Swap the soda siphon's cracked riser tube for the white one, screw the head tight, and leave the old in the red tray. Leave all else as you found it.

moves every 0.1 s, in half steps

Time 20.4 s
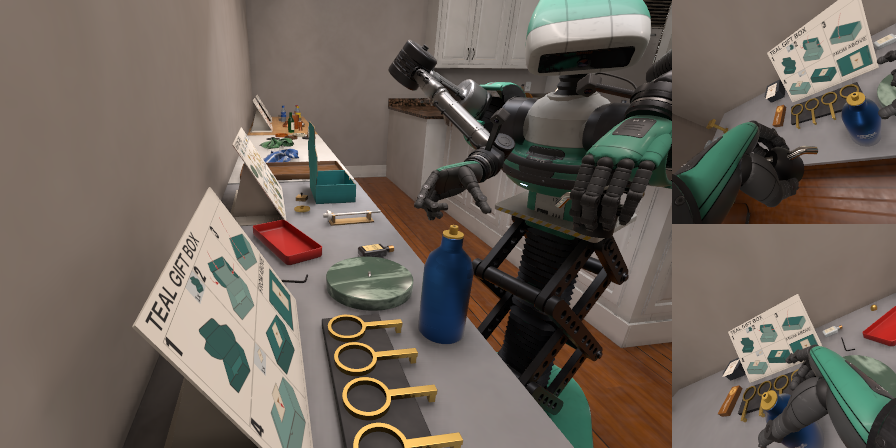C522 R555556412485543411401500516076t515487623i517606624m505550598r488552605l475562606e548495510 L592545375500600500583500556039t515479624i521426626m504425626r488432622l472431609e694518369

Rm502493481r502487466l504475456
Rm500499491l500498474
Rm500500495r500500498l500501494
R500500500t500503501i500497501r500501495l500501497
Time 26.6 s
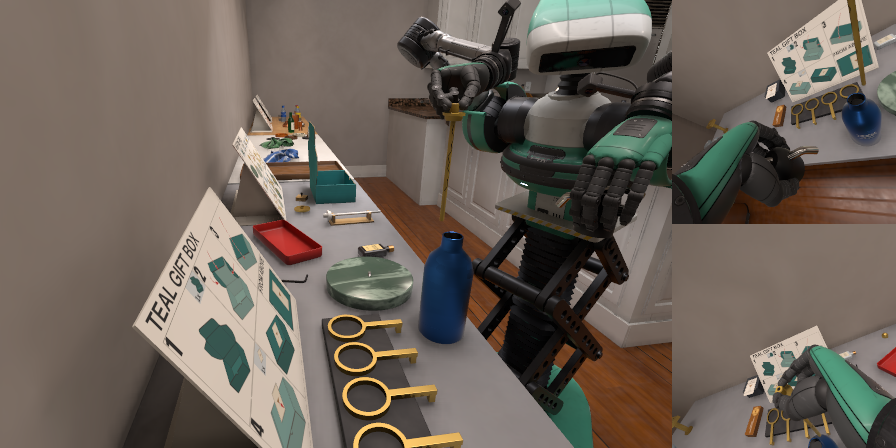C522 R547511408486544411401499516002t515535624i516558625m507545562r490542556l478542551e555480524 L592546375500600500583500556039t515479624i522426625m504425626r488432622l472431609e694517369

R405524592522490507500
R412556584533486506500e482534593
R432568565539486507500e493524564
R443570553542486510500e495520545
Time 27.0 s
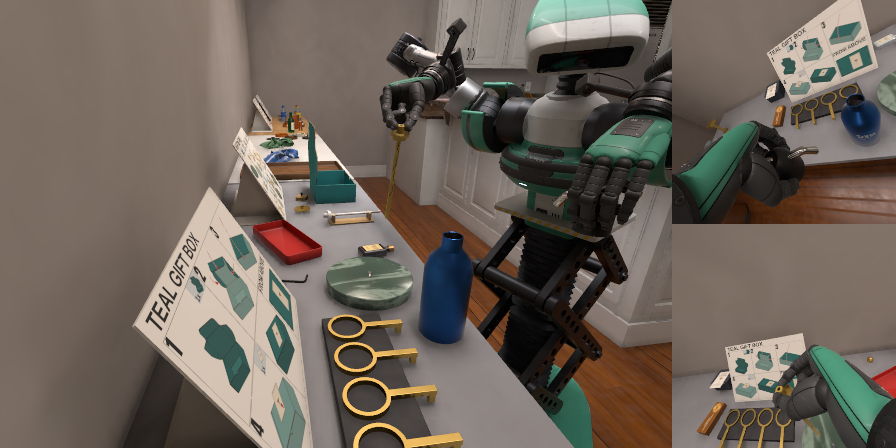C522 R529524425491564424400491504002t515535624i516558625m507545562r490542556l478542551e550487543 L592545375500600500583500556039t515479624i522426625m504425626r488432622l472431609e694518369

R445572551542484510500e495520536
R443572551542484510500
R441574554541486508500
R441574554541486508500
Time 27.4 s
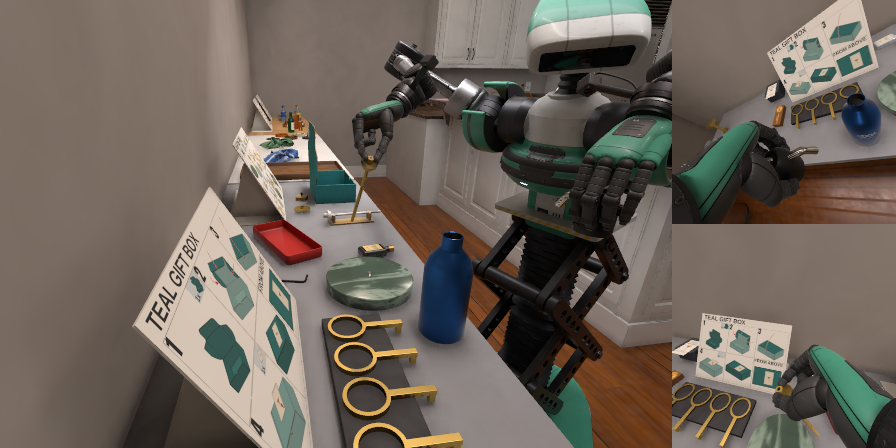C522 R517541437494584446402486489002t515535624i516558625m507545562r490542556l478542551e549491550 L592545375500600500583500556039t515479624i522426625m504425626r488432622l472431609e694517369

R441574552542484510500e487532516
R443574551542484510500e484536512
R443574553542484510500e484540508
R443574553540486511500e486532501
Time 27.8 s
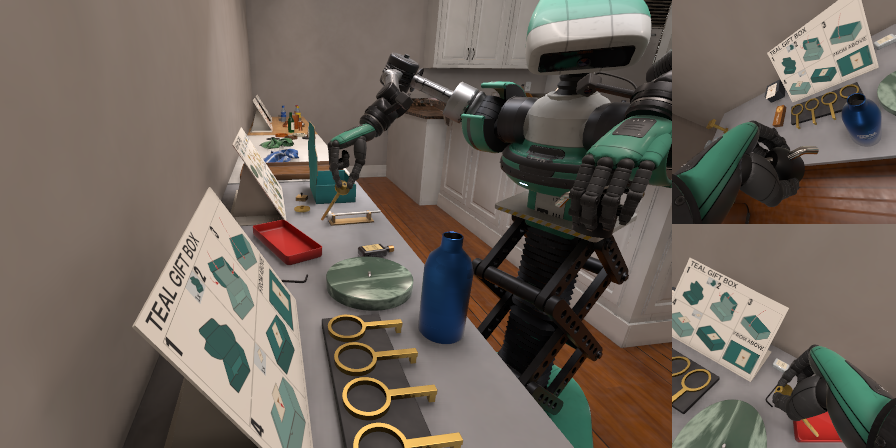C522 R504557449492596473405485472002t515535624i516558625m507545562r490542556l478542551e546499553 L592546375500600500583500556039t515479624i522426625m504425626r488432622l472431609e694517369

R443576551540486511500e484540500
R445574551542484510500e484536494
R445578553541484508500e485534491 Lt504468490i498520495
R445578551541484508500e484536487
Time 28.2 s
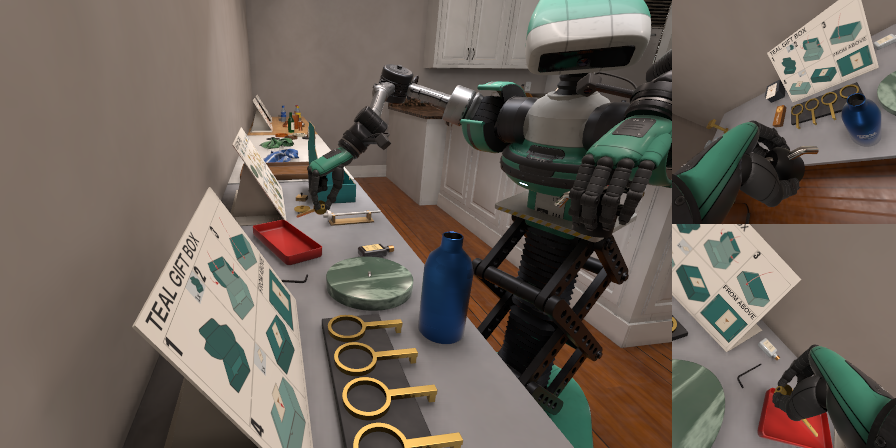C522 R491574461487599502410489457002t515535624i516558625m507545562r490542556l478542551e543506552 L592545375500600500583500556039t516479624i521426625m504425626r488432622l472431609e694517369

R445578551542486510500e484542487 Le501506498
R445578551540484511500e485534483
R447584550538484511500e487542483
R456582540531488509500e486546479
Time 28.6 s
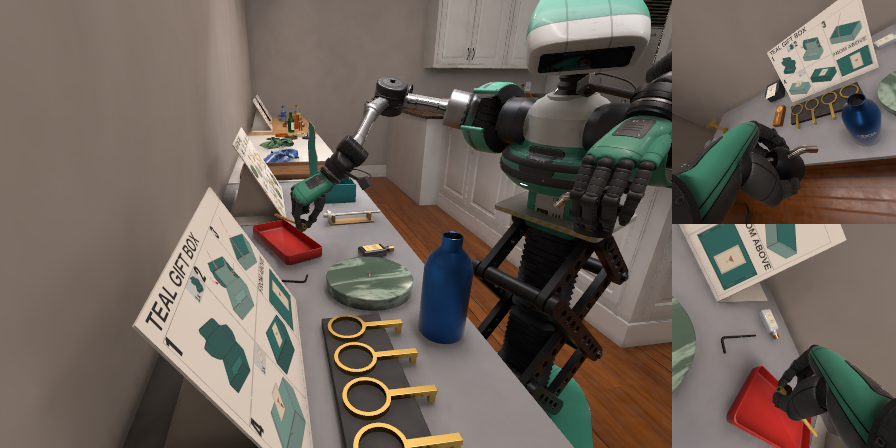C522 R479592473479593529416498445002t515535624i516558625m507545562r490542556l478542551e540515548 L592545375500600500583500556039t517479624i521426625m504425626r488432622l472431609e694518369

R474578527520492505500e491532480
R489550513509496504500e494518485 Lt501468490
R497512503e499504496
Re500500500
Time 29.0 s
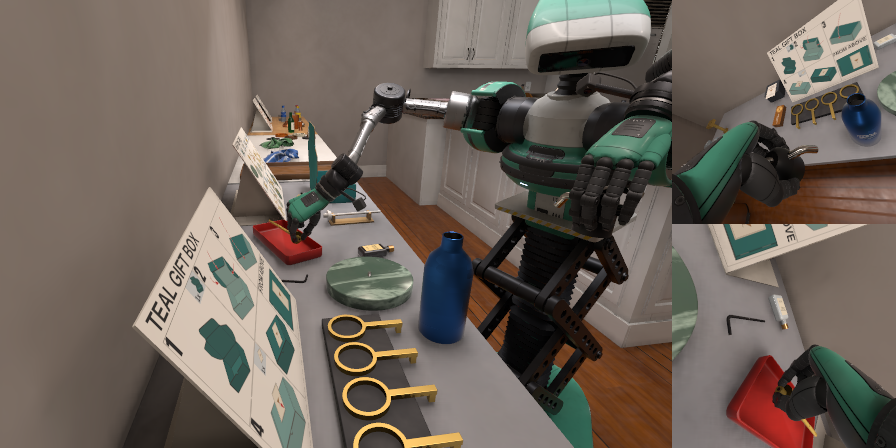C522 R476600476476591534418500443002t515535624i516558625m507545562r490542556l478542551e538520545 L592545375500600500583500556039t516479624i521426625m504425626r488432622l472431609e694518369

hold
hold
hold
R500500500
R500502502
